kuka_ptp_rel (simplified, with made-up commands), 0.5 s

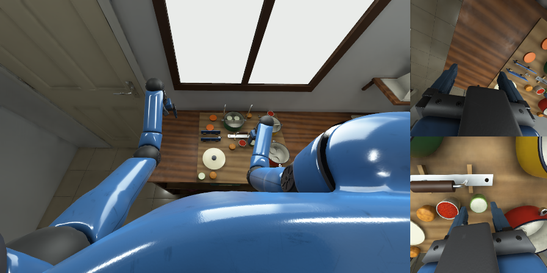R joints 34 10 83 0 -94 -28, 429 -450 59, 0 0 -100, -10 -100 0, 54. L joints -14 40 70 0 -110 14, 634 74 246, 0 0 -100, 0 -100 0, 94. Torso joints 785. Base. Camera 94 -17 893, 48 -13 -87, -25 -97 0

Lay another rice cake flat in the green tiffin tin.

R: PTP_REL {A1 0.06, A2 0.46, A3 -5.03, A4 0.00, A5 4.58, A6 -0.06}
